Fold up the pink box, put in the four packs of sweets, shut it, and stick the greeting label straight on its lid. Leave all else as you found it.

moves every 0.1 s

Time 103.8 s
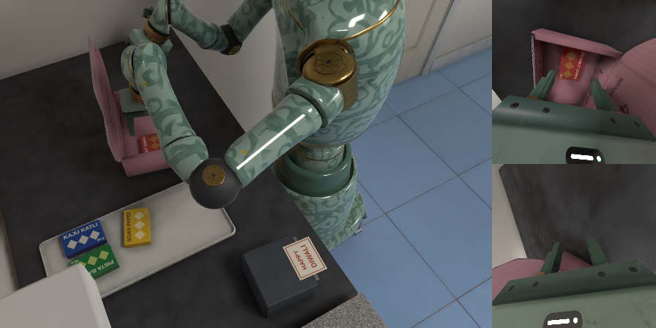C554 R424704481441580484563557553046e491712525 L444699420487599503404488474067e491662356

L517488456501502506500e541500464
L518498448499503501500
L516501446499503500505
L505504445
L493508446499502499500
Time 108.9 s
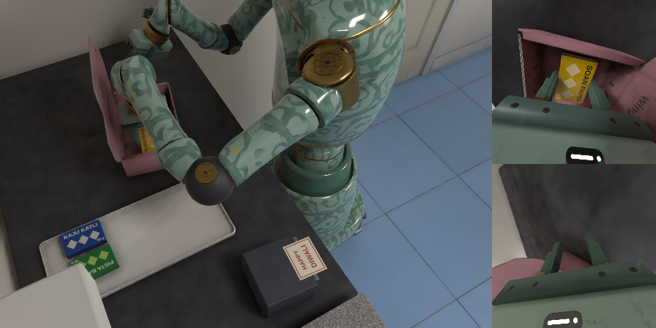C554 R424704480441580484563557553046e491712525 L444710420500600499403500474055e486667362

L500507500
L500503500500500500513
L500501500
hold
hold
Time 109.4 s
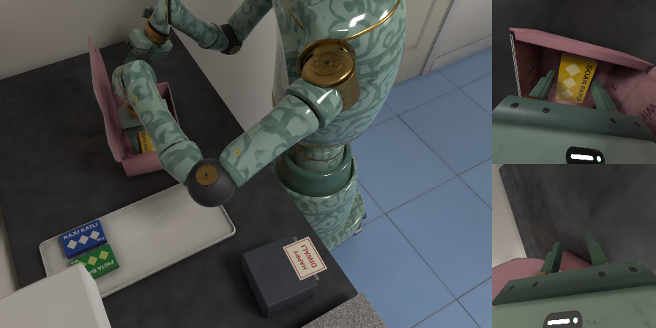C554 R424704480441579484563557553046e491712525 L444713420500600499403500474068e487668363

L501495500501500501500
L501475500502500505500
L502456498502500509500e503480488
L507455489504499514500
L511466477505499516500
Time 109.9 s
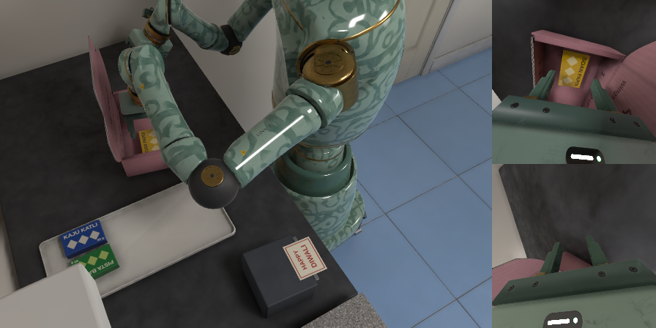C554 R424704481441580484563557553046e491713525 L445698418487599504404488473068e490662356

L515482461503498511500
L516495450501498504530
L508501446501498500500
L496502446500497499500
L481503449500497499500
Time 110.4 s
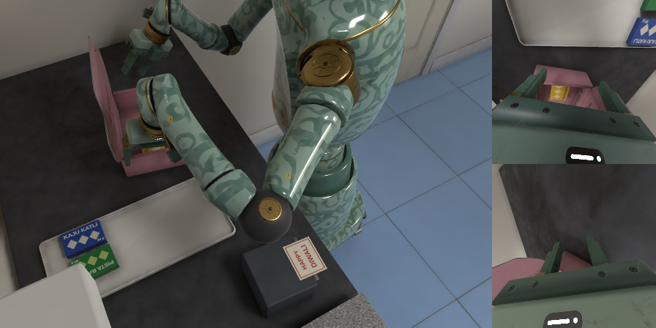C554 R424704480441579484563557553046e491713525 L449694392477597506407480469098e512661340

L468504454500497500500
L461507458500497500500
L459509461500497499500
L459514462499497495500e472511518
L460520464497496491500
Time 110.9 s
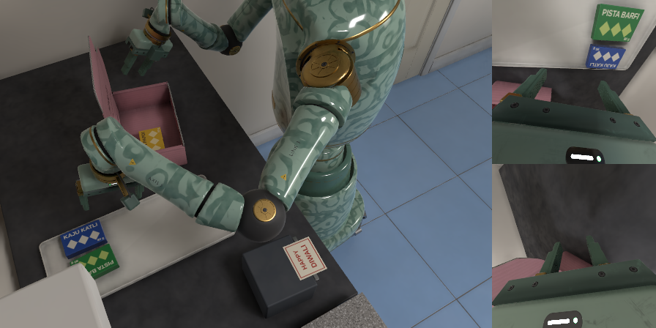C554 R424704480441579484563557553046e491713525 L429699368481598506408485464098e506664344

L465524470496496488500
L470524475495497488500
L477519481496498490500
L489510491497499495500
L497502499498499499500
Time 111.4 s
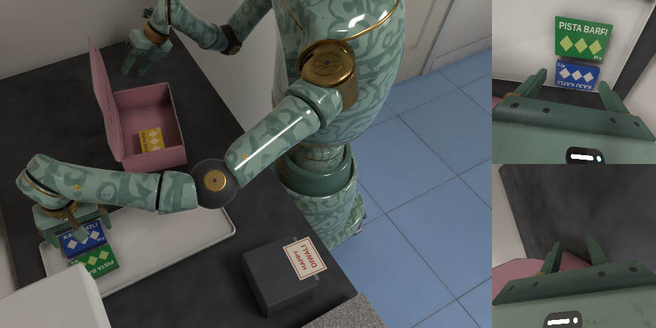C554 R423704480441580484563557553046e491713525 L416710356500600501408501460098e488664359

hold
hold
hold
hold
hold
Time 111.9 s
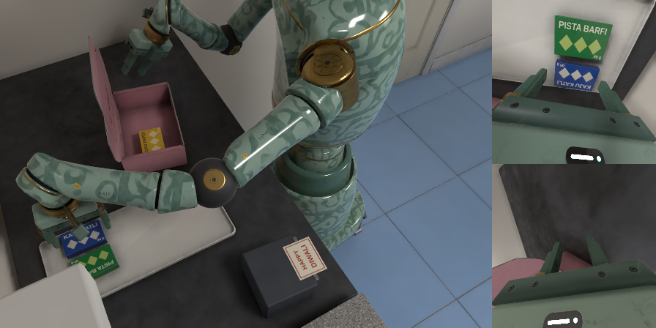C554 R424704480441580484563557553046e491713525 L415710356500600500409500459098e487664360

L497504502500498500500
L494510503500495500500
L495516503
L498518501
L500513500
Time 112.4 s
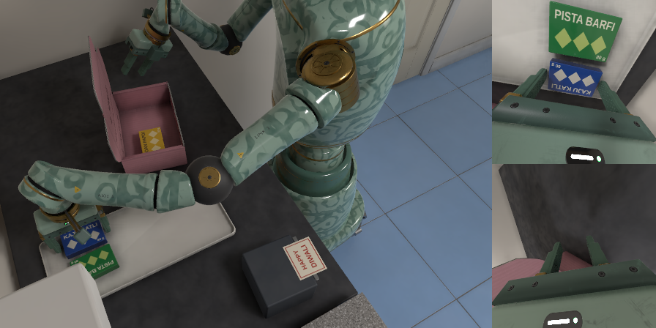C554 R424704480441580484563557553046e491713525 L414716357501600500411500455098e486666363

L500506500500500500487
hold
hold
hold
L502495501500500501500
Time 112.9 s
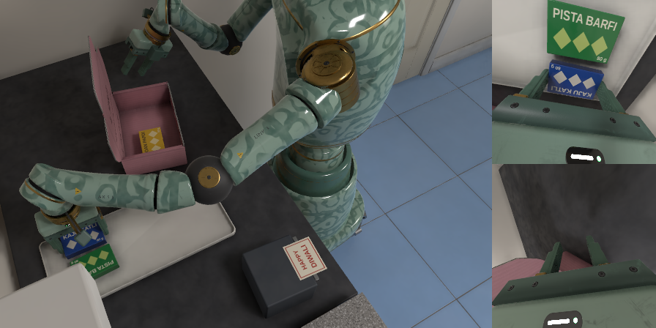C554 R424704480441580484563557553046e491713525 L413718357501600500411501455087e486667363

L507475504500500503500
L513455507501500505500
L523453512502501509500
L533462517504502512500
L542472521504503511500
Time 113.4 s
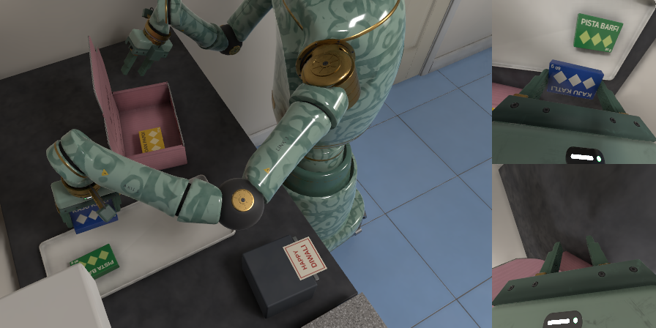C554 R424704480441580484563557553046e491713525 L425698363484599504411487457087e499664348

L549478526502503508500
L552486530501503504500
L553494532501504501500
L548499538501504499500
L538501546500505499500
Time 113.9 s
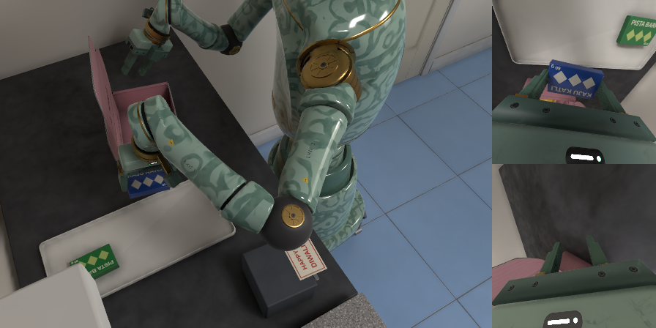C554 R424704480441580484563557553046e491713525 L449694379478597505409482462087e519660337

L520501553500505499500
L502500558500504499500
L489500560500504499500
L482500559500504499500
L480499558500503500500
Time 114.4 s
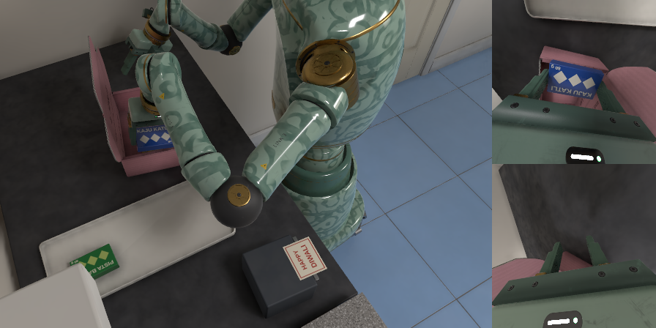C554 R424704480441580485563557553046e491713525 L448694413479598505406482470087e499662348

L480500557500503501500
L480503557499503498500
L479506557498502493500e460499554
L485506542499501494500
L494503518500500498500
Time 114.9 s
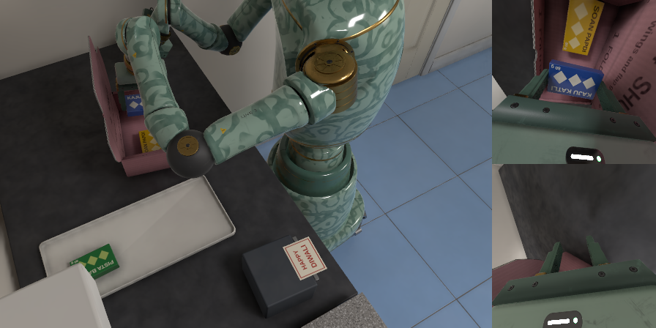C554 R423705481441580484563557553046e491713525 L439697440487599503404488474087e477661374

hold
L501499499
hold
hold
hold
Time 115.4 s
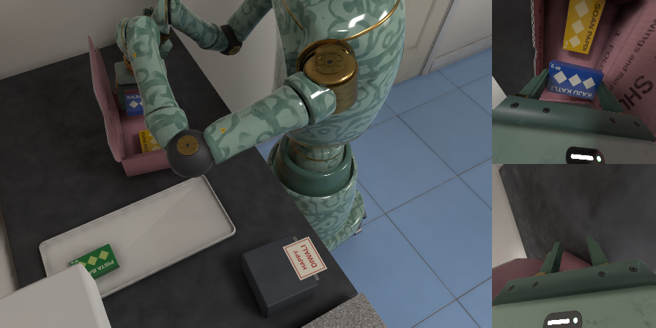C554 R424704480441580484563557553046e491713525 L439697440486599504404488473087e477661374

hold
hold
L501516500498500492500
L501533500496500486500
L500539501497500490500
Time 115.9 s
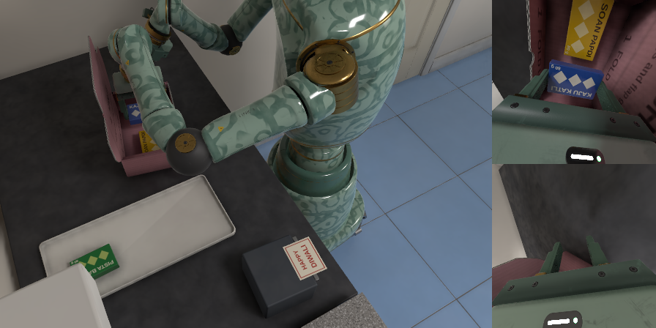C554 R424704480441580485563557553046e491713525 L439707440499600500404499474087e476663377

L500537501
L501526499e506523503
L501514500
L500506501
L500503500500500500513
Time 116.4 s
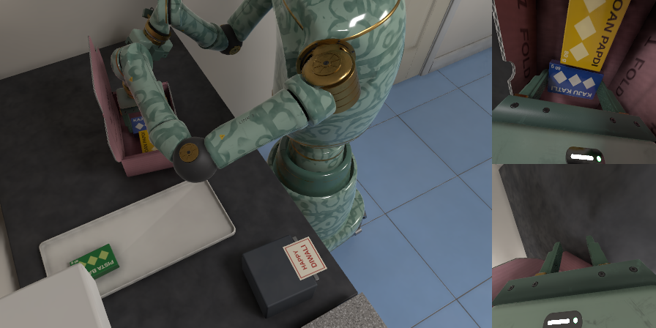C554 R424704480441580484563557553046e491712525 L439717440500600500404500474087e478673379

hold
L501500500
hold
L501496500
L501473500500500501500
L501450499501500503500
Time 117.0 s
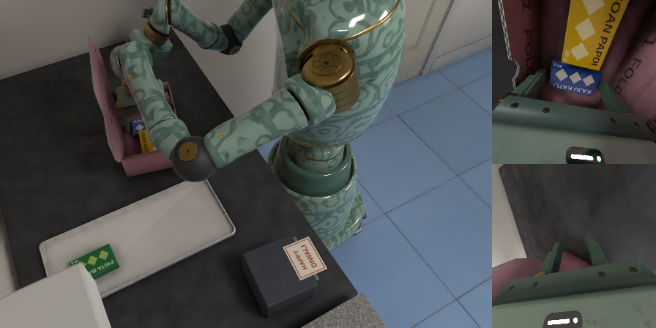C554 R424704480441580484563557553046e491712525 L439713440500600500404500474100e477669379

L504445493504500513500
L509455483506499522500
L515474464504498516500e527499456
L519491448502497505500e536503453
L520499442501497500500e543502453
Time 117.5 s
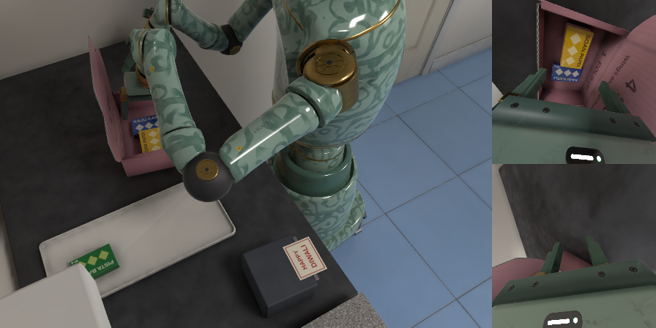C554 R424704480441580484563557553046e491712525 L444694428476597506407479471100e488662359

L522500441500497499500e547500456
L523501440500496499500
L520501439500496499497
L513501439500496499500
L504502439500496500500
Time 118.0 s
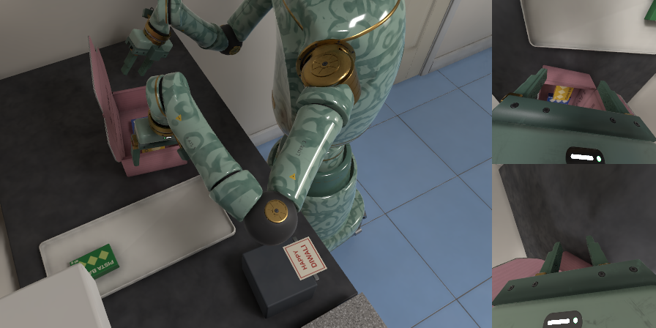C554 R424704480441579484563557553046e491712525 L455694392477597507409481464097e516660338

L489503441500496500500
L476504444500496500500
L466505448501496500500
L460508452500497499500
L458514455498496495500
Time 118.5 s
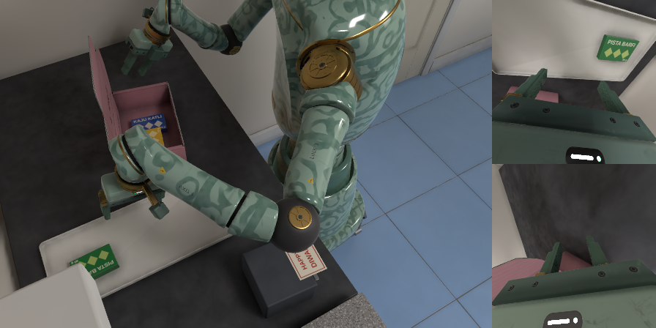C554 R424704480441579484563557553046e491712525 L443696364477597507411482458097e521661336

L459520458497495491500
L465524464497496489500
L471525470496496487500
L477521477495496489500
L487511489496498494500
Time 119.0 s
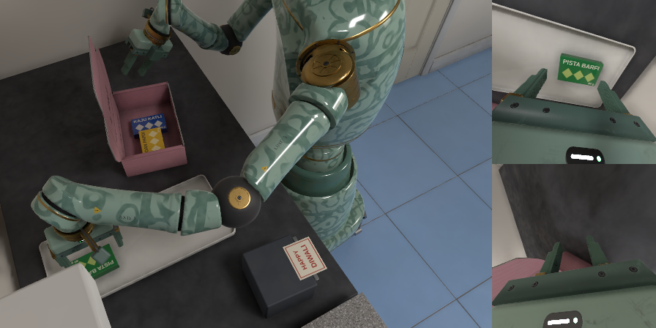C554 R424704480441580485563557553046e491712525 L424709343499600502413500451097e496664351

hold
hold
L501500500
hold
hold
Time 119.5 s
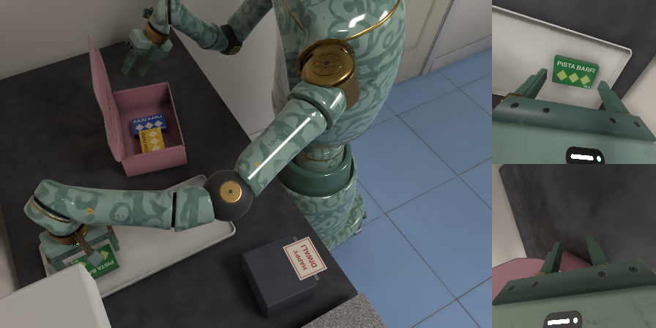C554 R424704480441580484563557553046e491712525 L423710342500600500413500451097e494663352

L500499501
hold
hold
L500514499500499500500
L500527499
L500522499500499500500
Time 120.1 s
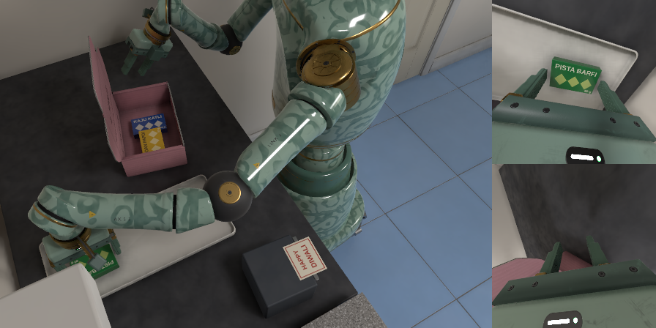C554 R424704480441580484563557553046e491712525 L423716342500600500413500450097e494666353

L500508500500499500489
hold
L500499501
hold
L501495501
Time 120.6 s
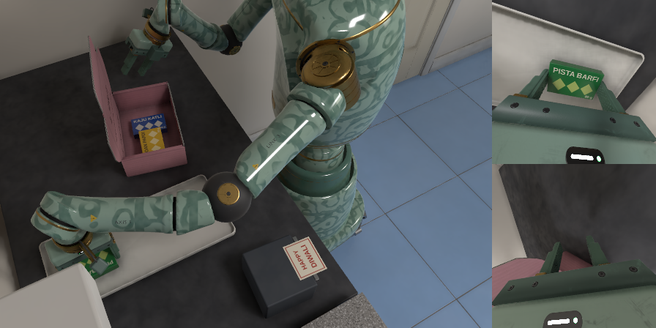C554 R424704480441580484563557553046e491712525 L422718342501600500414500449087e494667354

L504475505501501502500
L508454512501501505500
L516451523502502510500
L524459535504503514500
L529471543504503512500
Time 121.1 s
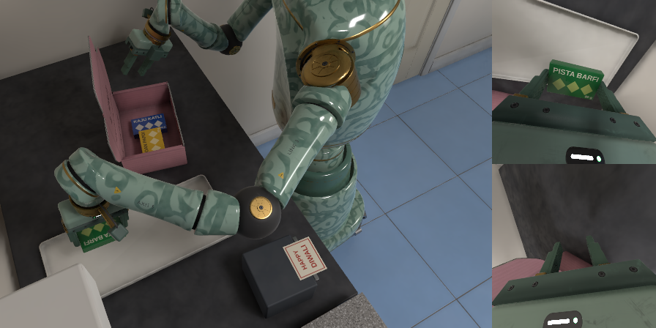C554 R424704480441580484563557553046e491712525 L428699352486599503413489452087e507663343

L532480548503504507500
L533489551501505503500
L534496553500505501500
L532499554500505500500
L529500555500506499500
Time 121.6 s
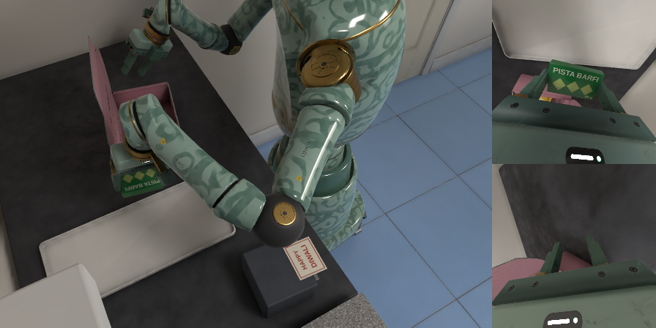C554 R424704480441580484563557553046e491712525 L446694379478597505411482459087e516660338

L520501557500506499500
L509500560500505499500
L498500561499505499500
L489500560499505500500
L484500558500505500500
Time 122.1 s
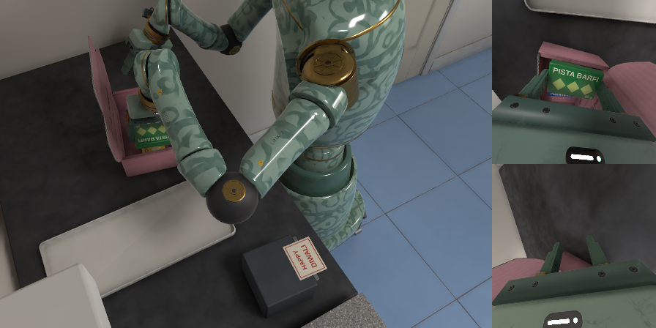C554 R424704480441580485563557553046e491712525 L447694415479598505407481469087e497661350

L482501557500505500500e457504544
L481504557499504496500e459503550
L481508555498502493500
L488505536499501495500
L497501512
